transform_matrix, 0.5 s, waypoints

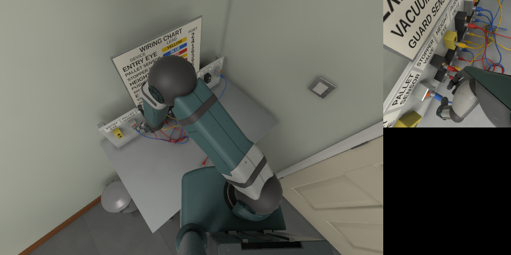R 416 429 174, 0 81 -58, 53 -50 -69, 12, tips 17 28 106, 17 67 107, 6 43 74. Camera 4 172 941, 47 -1 -88, -2 -100 0
matrix: 0.851 0.525 0.004 0.416 0.303 -0.496 0.814 0.429 0.429 -0.692 -0.581 0.174; gripper: 0.012; thumb: 0.017 0.028 0.106; index: 0.017 0.067 0.107; middle: 0.006 0.043 0.074

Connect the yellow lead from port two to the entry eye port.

matrix: 0.498 0.781 -0.377 0.402 0.840 -0.327 0.432 0.338 0.214 -0.532 -0.819 0.172
